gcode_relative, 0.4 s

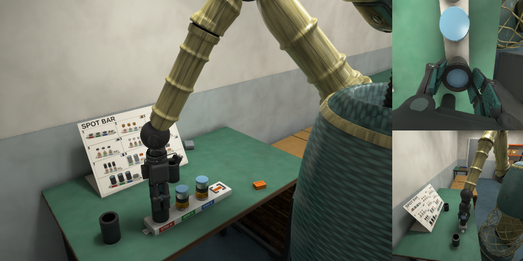R 607 34 908, 1 -1 -100, -76 65 -1, 56. Base. Camera 111 634 1496, 47 -78 -41, -86 -51 0

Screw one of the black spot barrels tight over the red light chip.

G91 G1 X0.0 Y0.0 Z0.0 A0.1 B-0.1 C0.2 S71.0
